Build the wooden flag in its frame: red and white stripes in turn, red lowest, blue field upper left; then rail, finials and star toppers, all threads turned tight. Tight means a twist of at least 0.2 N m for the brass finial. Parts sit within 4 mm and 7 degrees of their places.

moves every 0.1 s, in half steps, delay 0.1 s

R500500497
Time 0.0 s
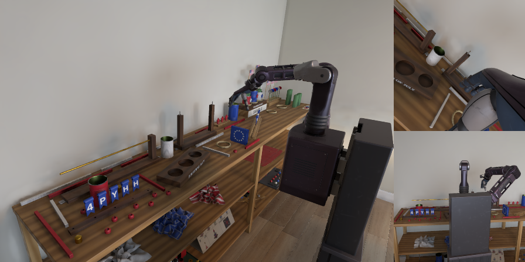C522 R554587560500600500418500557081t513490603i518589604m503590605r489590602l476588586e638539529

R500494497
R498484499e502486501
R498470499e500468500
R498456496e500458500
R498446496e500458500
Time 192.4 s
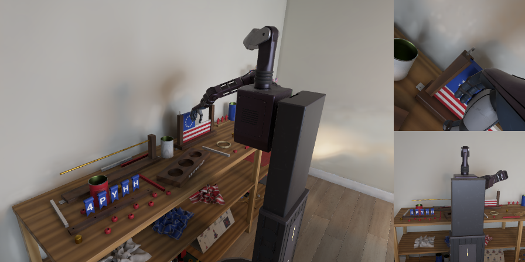C522 R502626605500600498419501559036t512515604i518563605m504563605r490564602l477566592e584557594

R532568438
R527560447
R522552456e503528500
R517540465e496520499
R510520479
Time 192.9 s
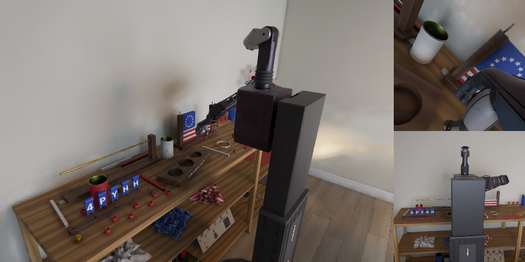C522 R510643591500600500419500559036t512515604i518563605m504563605r490564602l477566592e587568594

R505506491
hold
R500500497
hold
B499496500
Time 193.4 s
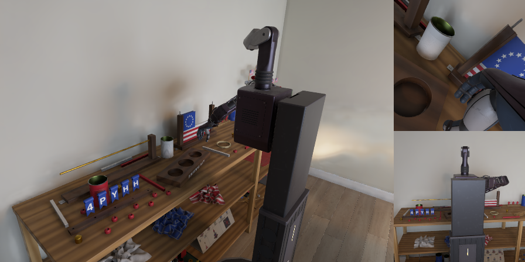C522 R511646588500600499419500559036t512515604i518563605m504563605r490564602l477566592e586569594

B497489500
B494480500
B492472500
B491465500
B489459500
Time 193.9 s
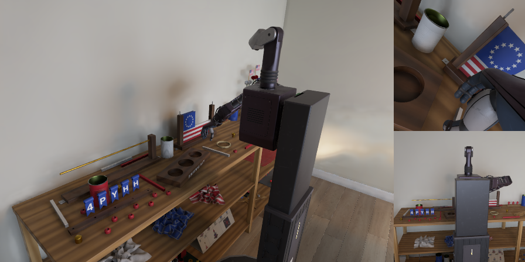C522 R519646594500600500419500559036t512515604i518563605m504563605r490564602l477566592e593569599

B488454499
B486449499
B485446500
B485443500
B484441500
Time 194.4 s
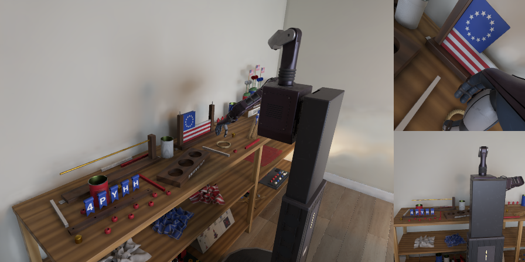C522 R543646610500600499419500559036t512515604i518563605m504563605r490564602l477566592e615569614

B484441499
B485443499
B486445500
B486449500
B487453500
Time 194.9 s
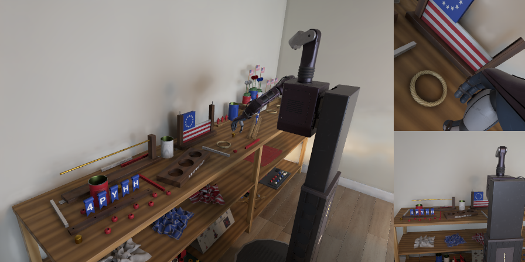C522 R569646629500600499420500559036t512515604i518563605m504563605r490564602l477566592e642569634

B488457499
B490463500
B492471500
B494479500
B497486500
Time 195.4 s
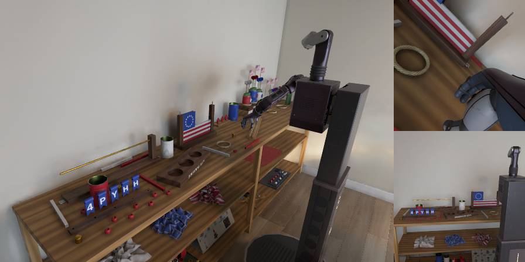C522 R587646642500600499420500560036t512515604i518563605m504563605r490564602l477566592e660569647

hold
hold
hold
hold
hold
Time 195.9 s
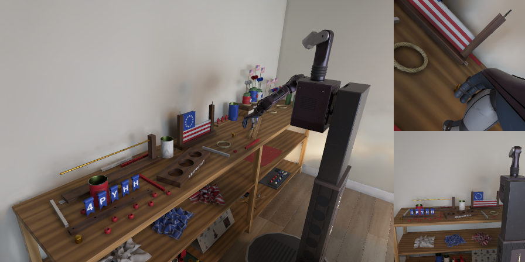C522 R588646643500600500420500559036t512515604i518563605m504563605r490564602l477566592e663569649

hold
hold
hold
R509508487t500505500i500496500m499496500r500496500l500496500
R519518477t501506500i500498500m499499500l500495500
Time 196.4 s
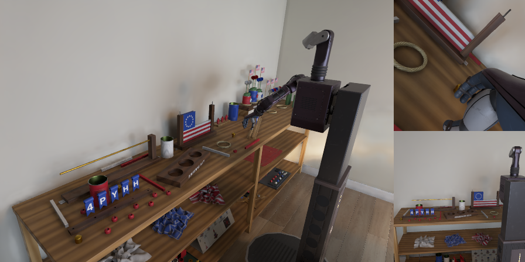C522 R588646643500600500420500559036t512515604i518563605m504563605r490564602l477566592e663569649

R529528469t502517497i500492499m500496499
R531536466t500504500i500498500m500499500
R526544470t501515496i500491498m500494499
R519546477501500498500t499493502i500502501m500499501
R509542487
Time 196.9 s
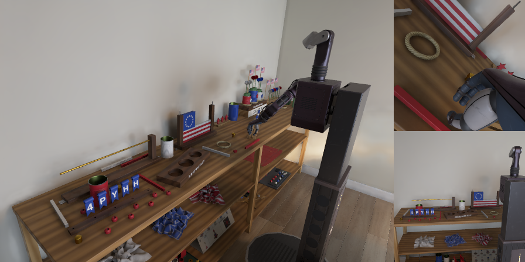C522 R596656636500600500420500560014t514530602i518554604m503557604r490560602l477561592e666575648

R501534496t499490502m500502501e488516498
R498520499e490506499
hold
hold
hold
R500512497
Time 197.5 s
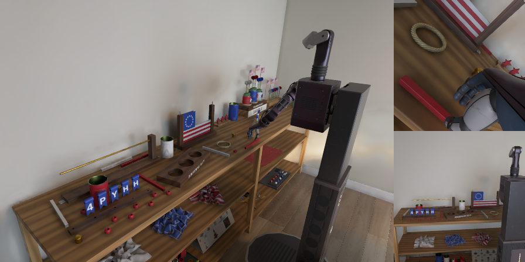C522 R596662635500600500420500559027t512520604i518559606m503559605r490560602l477561592e664579647

R500526497
R500530497
R498530499
R500526497
R500520497
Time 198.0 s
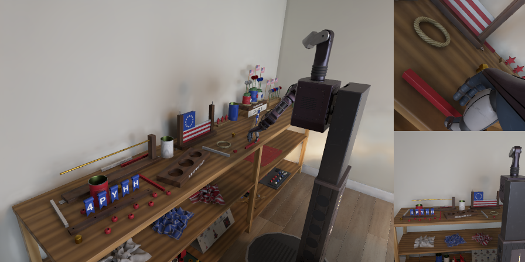C522 R596668635500600500420500559027t512520604i518559606m503559605r490560602l477561592e662583647

R500512497
hold
hold
R500498500
Rt500506500i500494500m500495500r500494500l500494500
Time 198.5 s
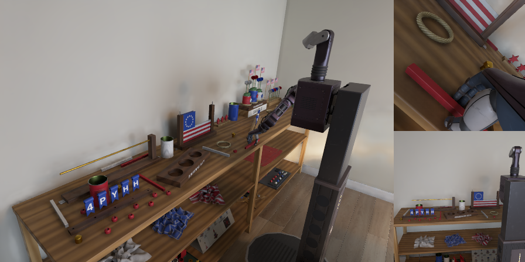C522 R596671634500600500420500559027t512520604i518559606m503559605r490560602l477561592e662585646

Rr500489500l500489500
Ri500494500m500494500r500495500l500495500
Rt500504500i500494500m500494500r500494500l500495500
Rt500504500m500495500
Rt500504500
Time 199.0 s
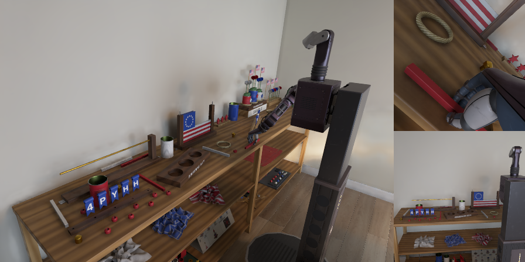C522 R596671635500600500420500559012t512526604i518551606m503551606r490551603l476552592e662585646

Rt501508498i500494498m500497499r500494500l500495500
Rt502518493i500489496m500495497l500495500
R500498497t502521491i499488495m500494497r500496498
R497488497t501517493i499490496m500496498r500496498
R495476496t500514494
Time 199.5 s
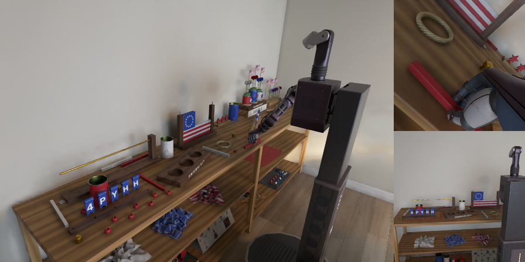C522 R596671635500600500420500559007t513530604i517549606m503548605r489546602l476546592e662585646

R490466497502500501500t500513495m501497499r500498499e498478506
R483460496i500490496
R473456495t500514495
R465452494502500501500
R458446493
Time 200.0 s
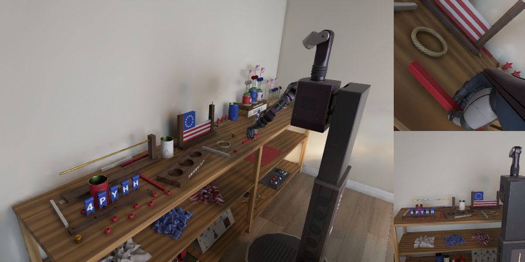C522 R592661634500600501420499559007t513529604i518549605m504548605r489546602l476546592e661580647

R452442491502498501500
R445436490502498501500e463468503
R442432490503498503500e457464501
R437428491503498503500e457458501
R435424489502498504500e451456495
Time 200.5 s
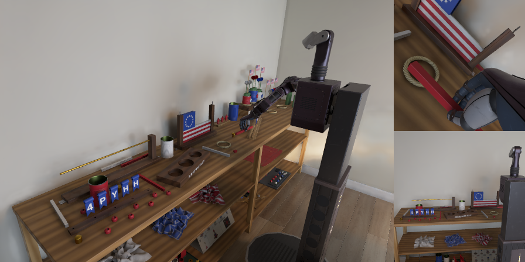C522 R578644632498600503419497558007t513529604i518549605m504548605r489546602l476546592e652572648

R433422490
R434422488503498503500
R434422488503498503500t499515495r501497499
R438426489503498503500
R442434490503498503500
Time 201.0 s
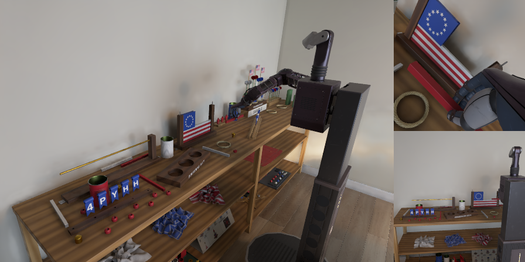C522 R560624630495600504418494557007t513529604i518549605m504548605r489546602l476546592e639561646

R450440491e462466483
R457448492e470468485
R465458491502500504500t499514495i499491497m500498499e475476486
R481478494t499513495i499492497
R494492498
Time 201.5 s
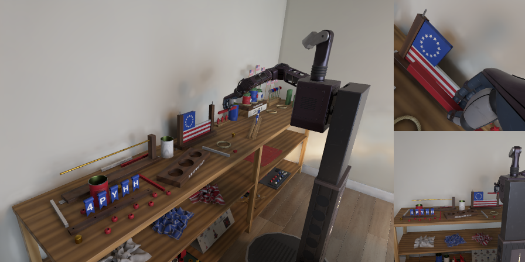C522 R548610629493600506418491556008t513529604i518549605m504548605r490546602l476546592e630552642

hold
hold
Rt499515495i500490497
Rt499516494i500490496
R501500496m500497499
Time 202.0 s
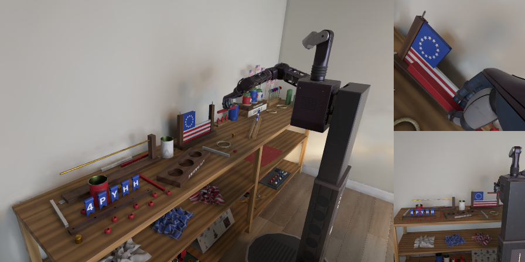C522 R548610629493600506418491556008t513529604i518549605m504548605r490546602l476546592e630552642

Rt499515495
Ri499491497m500498499
R500500497
hold
Rt499513495i499491497
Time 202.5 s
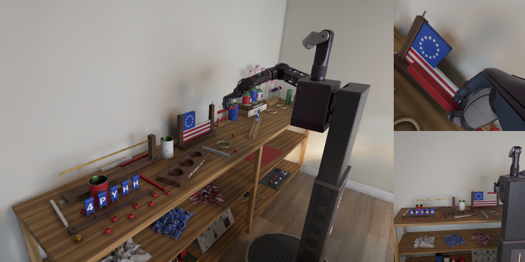C522 R548610629493600506418491556008t513529604i518549605m503549605r489547602l476546592e630552642

Rt499511496i499492497 B504500500
Rt498510496m500499499 B515500501
B530500501
R492504503500500497500t499513495 B541500502
Rt500517493i500490496m500497499r501496498 B546500502
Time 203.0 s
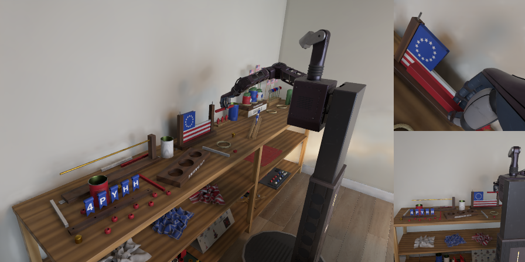C522 R542610633492600506418490556008t512528604i517549605m503549604r490546602l476546592e625552646

Rt501520492i500489496 B543500502
Rt501521492i499488495m500496499 B534500501
Ri499487495 B519500501
Rt500520492
Rt500517493i500489496m500497499
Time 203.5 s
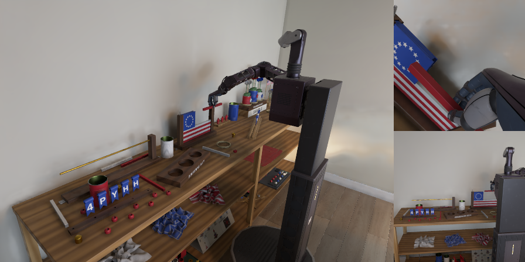C522 R526611645494600505417492556007t513529604i517549605m503548605r490546602l476546592e609552659

Rt499514495i500490497m500498499r500497498
Rt499512496i500491497
Rt499511496i500492497r500498499
Rt499510497i499493497m500499500
Rt499509497r500498499
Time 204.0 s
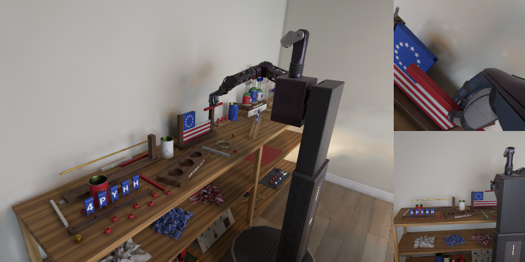C522 R527611644494600506417492556008t512528604i518549605m503548605r490547602l476546592e609552658

Rt499511497
Rt500512496i500493498
Rt500514495i500492497m501498499
R497500500
R488500508503500503500t500512496
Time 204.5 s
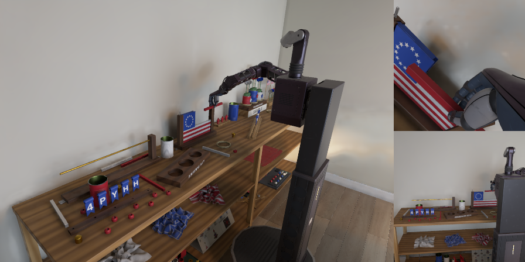C522 R527610644493600506417491556008t512529604i518549605m503549605r489547602l476546592e609552658

R477500517506500505500
R468500525509500508500t500514495i500491497r501497499
R461500533509500508500
R460500534509500508500
R461502533511500509500i499491497
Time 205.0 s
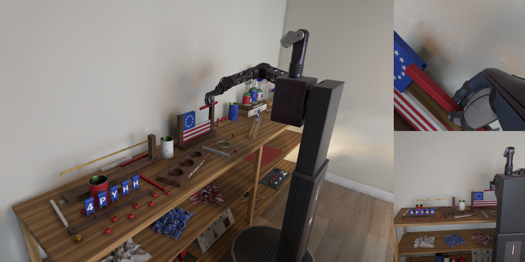C522 R519611651488599512418484555008t512529604i518549605m504549605r490548602l476546592e606554657

R465502528509500508500e481508491
R470502522508500507500e481508491
R476504519t500513496r500497499e487510494
R481506513503500503500e487508494
R489502506
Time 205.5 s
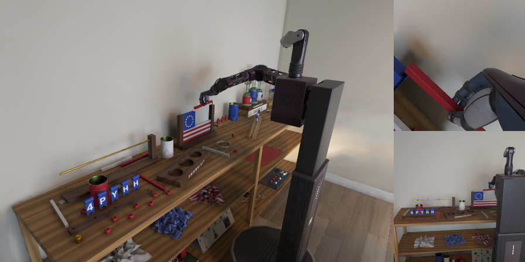C522 R511612659483597518419476554008t512529604i518549605m504549605r490547602l476546592e601557655

R497500500t501512496i499493497
Rt501511496
Rt500510497m500499500
R503500497500500503500t500511496
R504506495502502507500t500514495i500491497m500498499
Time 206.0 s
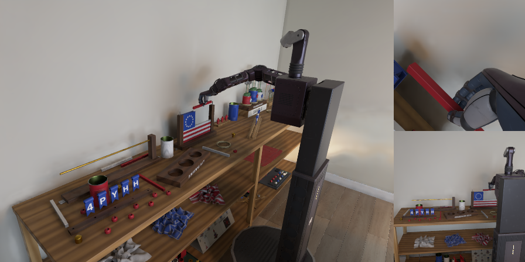C522 R510612660483597518419476554008t512528604i517549605m504549605r490547602l476546592e600557655

R504510495505504510500
R504512495505502507500m500497499
R501510496
R498508493
R496504489
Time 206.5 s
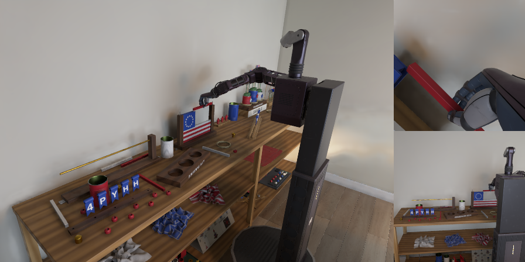C522 R511615659478595521421470554008t512529604i517549605m504549605r490547602l476546592e602560656

R496502489499500502500
R498502493497500503500
R500502494497500503500t501512496m500498499
R502502494i500492497
R507502492497500500500
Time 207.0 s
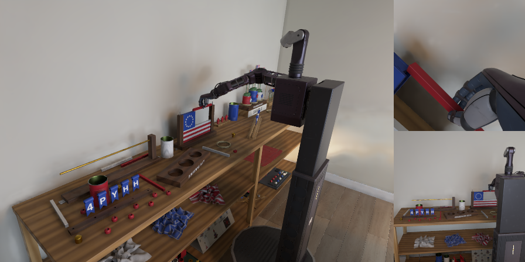C522 R510616658477595519422470555008t512529604i517549605m504549605r490547602l476546592e601562656

R507502492495500496500
R505502497491500489500
R500500500486500483500
R497500503481500479500
R497502503481500479500e478480486
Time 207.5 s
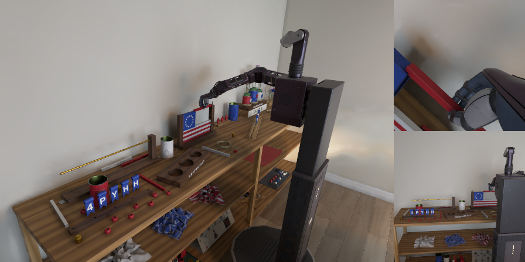C522 R511617658485598511420482557008t512529604i518549605m504549605r490548602l476546592e601560655

R495502503482500481500
R495502503485500484500
R497502500489500491500
hold
hold
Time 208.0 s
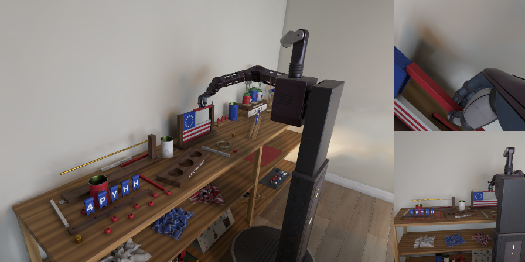C522 R510618659499600497418501558008t513529604i518549605m504549605r490547602l476546592e596558652

hold
R500498497
hold
R500496497
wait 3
R500514500
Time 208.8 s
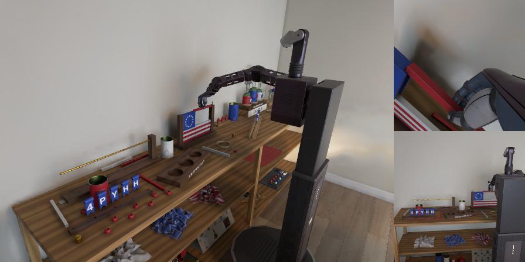C522 R510618659499600497418500558008t513529604i518549605m504549605r490547602l476546592e596558652

R500530500501500498500
R498544499t501513495
R498552499t501514495i499492497
R498554499
R500552497t501516494i499491497m500498499
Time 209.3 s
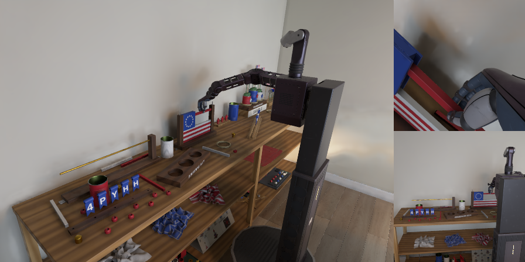C522 R510626659499600498418501558008t513528604i518548605m504548605r490547602l476546592e595563652

R500548497t501517494
R498542499
R498534499
R500530497503500500500t501516494i500492497e492514493
R500524497t501515495e490508494
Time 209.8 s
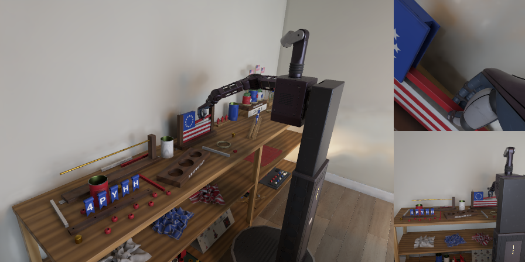C522 R510638659499600498418501558008t513528604i517548605m504548605r490547602l476546592e594571650

R498518499t501514495
R498510499i499493497
Rt501514496m500499500
hold
Rt501516495i500492498
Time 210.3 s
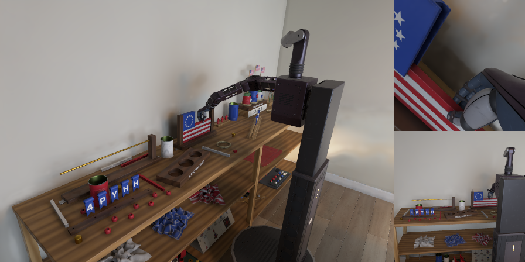C522 R510642659499600499418500558008t513528604i517548605m504548605r490547602l476546592e592573649

Rt501512496i500494498
Rt500504499i500498499r500499500
Rt500499500i500501500m500501500r500501500l500501500
Rt500497500i500503500m500504500r500504500l500504500
Rt500496500i500505500m500506500r500506500l500505500
Rt500494500i500508500m500508500r500508500l500512500
Rr500508500
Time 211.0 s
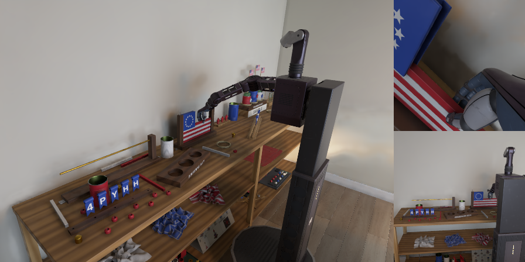C522 R510643659500600499418500558015t512524605i517551605m504552605r490550602l477549592e592573649

Rt500498500
Rl500503500
hold
R501496498
R503488497
R501478496
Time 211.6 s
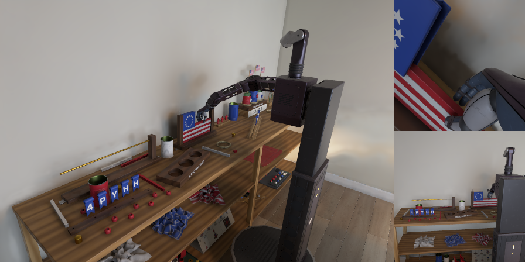C522 R510643659499600499418500558025t512520605i517557605m503557605r490558602l476560592e592573649

R500472497
R500470497
R500480497
hold
hold
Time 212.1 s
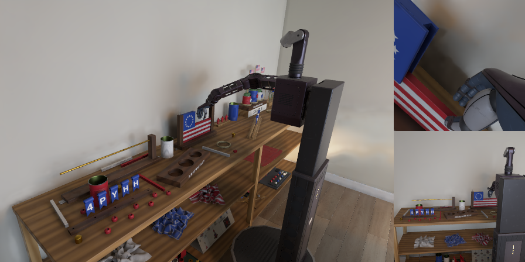C522 R510637659499600499418500558025t512520605i517557605m503557605r490558602l476560592e593569651

hold
hold
R508482488500496500500t500499500i500502500m500502500r500501500l500502500
R516470479500492500500
R521474470500486500500r500501500
R521488463500478500500
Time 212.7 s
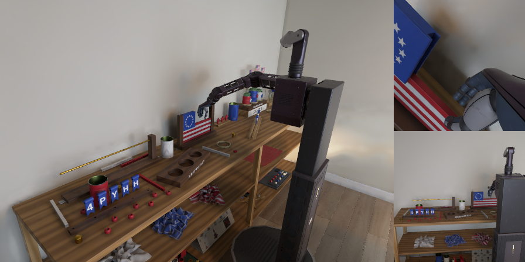C522 R512633657499600499416500554027t512520605i517559605m503559605r490559602l476561592e595567652

R518500458500470500500
R518508455500464500500e515492510
R518514455501464498500e510494506
R517516453501464498500
R518520452498462499500
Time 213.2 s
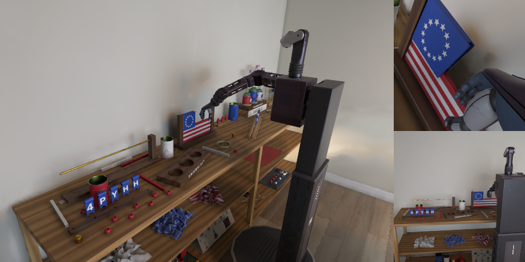C522 R517635646500600500404500527027t512520605i517559605m503559605r490559602l476562592e600565655

R518520452500462500500
R518520455500462500500
R517520453500462500500
R517518453500462500500
R518518452500462500500
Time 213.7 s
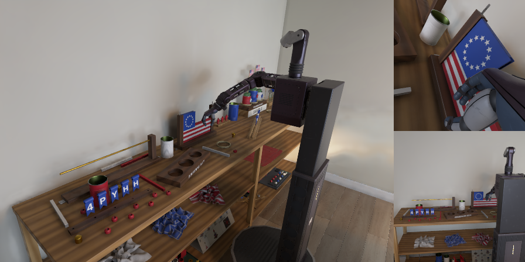C522 R522640634500600500400500492027t512520605i517559605m503559605r490559602l476562592e602567656

R517520453500462500500
R517520453500462500500e491502495
R518518455500464500500e491502495
R519518453500462500500e490506494
R518520452500462500500e494518495
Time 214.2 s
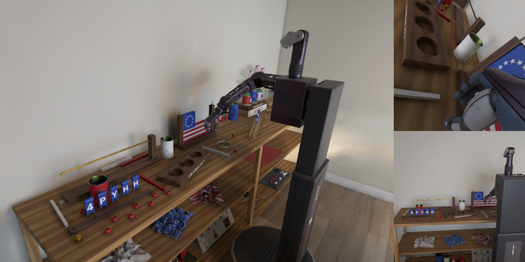C522 R526645622500600500409500459027t512520605i517559605m503559605r490559602l476562592e600568655

R517522453500462500500
R517520453500462500500
R518520455502462501500
R518522455502464501500
R515526455500466500500
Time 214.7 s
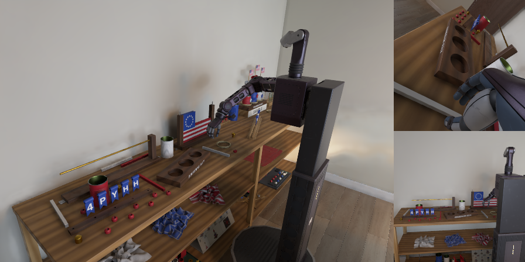C522 R531651610500600500429500430027t512520605i517559605m503559605r490559602l476562592e599575653

R511530460500470500500
R509534465500474500500
R505536476500484500500
R502536483500492500500
R499522492
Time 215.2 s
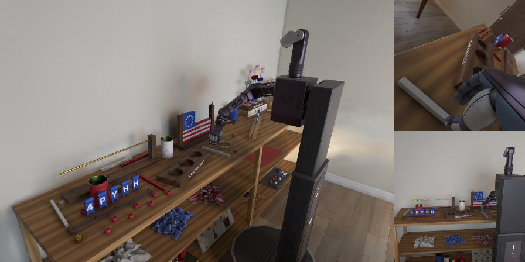C522 R533660602500600500446500416027t512520605i517559605m503559605r490559602l476562592e596585649

hold
R500500497
hold
R501502496
R501512496e495502496
R501524496
R500530497
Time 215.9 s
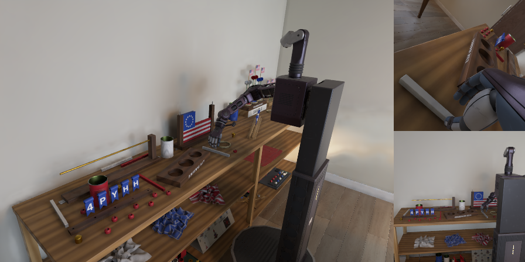C522 R533663601500600500446500416027t512520605i517559605m503559605r490559602l476562592e596588648

R500532497
R500528497502498501500
R501522496
hold
R501502498
